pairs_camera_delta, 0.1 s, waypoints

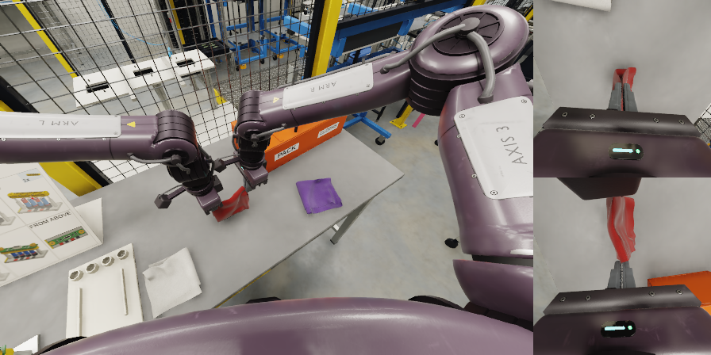R -58 29 619, -13 59 80, -55 -71 44, 2. L -158 82 580, 0 53 85, -55 -71 44, 4. Base. Head -6 53. Camera 627, 0 -60 -80

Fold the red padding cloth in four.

R: position x=+9 y=+15 z=+1 rotation rx=-2.0 ry=+1.3 rz=-0.9 grip=-2 | L: position x=+7 y=+15 z=+0 rotation rx=+1.0 ry=-0.3 rz=+0.3 grip=-4 | base forward=+0 left=+0 turn_left=+0.0 | head pan=+0.5 tilt=-0.1
